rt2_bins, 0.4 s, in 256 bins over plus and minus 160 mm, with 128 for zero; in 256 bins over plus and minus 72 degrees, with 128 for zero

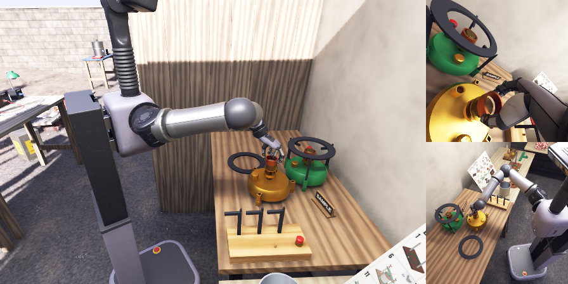R 512 -260 173, 0 0 -100, 50 -86 0, 44, tips 13 12 104, 20 68 105, 6 69 105, -9 36 47. Base. Camera -122 -831 697, 46 75 -48, 85 -53 -1

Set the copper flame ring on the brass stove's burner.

0 128 128 120 128 128 128 163 128 128 128 128 128 128 128 128 128 128 128 128 128 128 128
